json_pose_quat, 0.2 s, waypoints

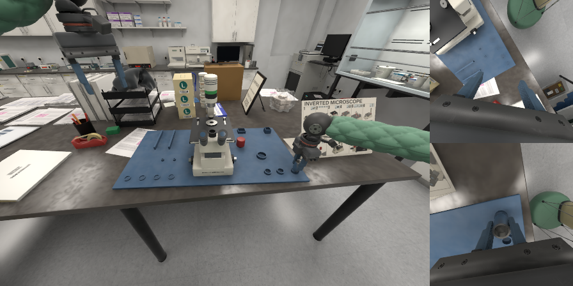R 598 -391 948, 0 -1 -100, -100 -3 0, 31. L 579 292 1302, 0 0 -100, -73 69 0, 76. Base. Head -1 36. Camera 148 -3 1416, 80 -2 -60, -3 -100 0
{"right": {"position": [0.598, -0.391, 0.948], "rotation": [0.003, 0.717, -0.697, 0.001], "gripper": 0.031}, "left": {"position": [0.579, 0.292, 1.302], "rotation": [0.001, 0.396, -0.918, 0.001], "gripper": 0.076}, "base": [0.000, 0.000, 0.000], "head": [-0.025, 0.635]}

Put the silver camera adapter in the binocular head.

{"right": {"position": [0.600, -0.360, 0.999], "rotation": [-0.001, 0.717, -0.697, -0.001], "gripper": 0.000}, "left": {"position": [0.578, 0.292, 1.302], "rotation": [0.001, 0.396, -0.918, 0.002]}}
